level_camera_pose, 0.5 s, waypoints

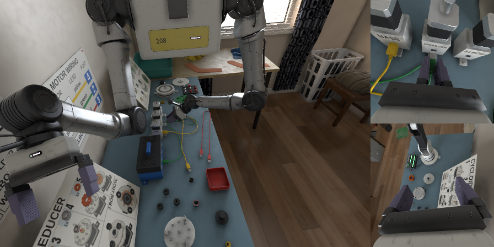R -233 294 145, 34 66 -67, -92 9 -39, 94. L -126 660 801, -79 60 -8, -10 0 99, 15. Base. Camera 1480, -3 66 75, 100 5 0
R442573286534566433408509461094 L468665450421560492490500599015 B500500500

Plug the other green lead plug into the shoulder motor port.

R442573286535566433408509461094 L466665450421560492490500599000
